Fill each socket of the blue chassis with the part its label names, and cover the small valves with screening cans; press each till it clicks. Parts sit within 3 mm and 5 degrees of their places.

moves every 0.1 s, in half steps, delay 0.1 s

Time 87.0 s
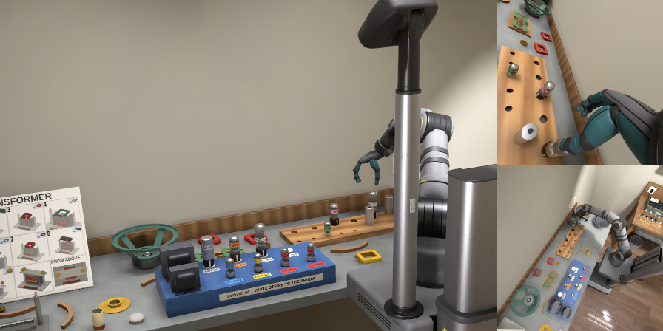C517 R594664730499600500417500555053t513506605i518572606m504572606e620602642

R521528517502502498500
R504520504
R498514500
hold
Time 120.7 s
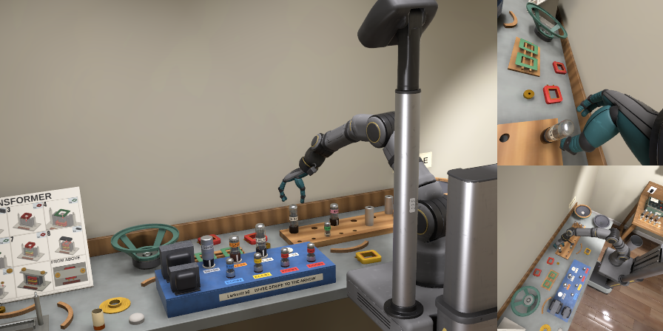C517 R526669707500600500415500553052t513507605i518572605m504572605e585595631

R502498500500528500500
hold
R500500502500504500500
hold
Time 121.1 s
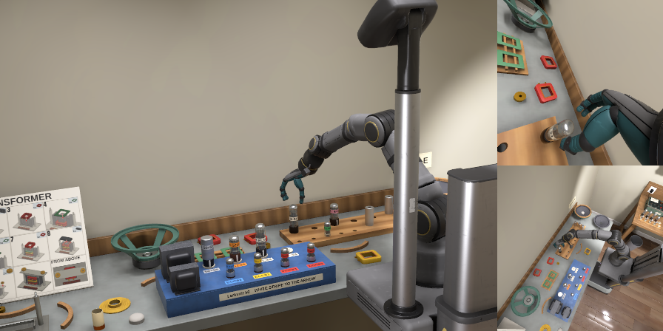C517 R527669707500600500423500563052t513507605i518572605m504572605e584594628

hold
R502498500
hold
R502498500500502500500
R500500500500514500500
R500500500500530500500
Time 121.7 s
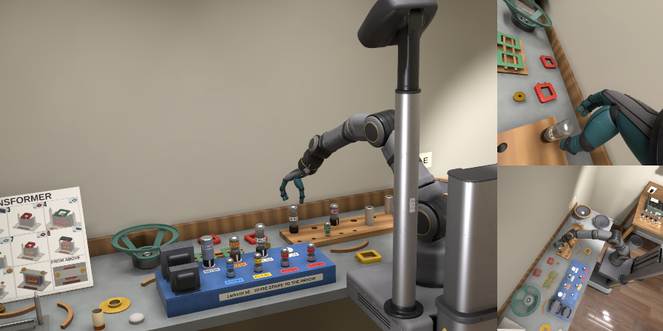C517 R527669707500600500423500564052t513507605i518572605m504572605e583594628

R500500500500540500500
R500498502500544500500
R502498502500544500500
R500500502500546500500
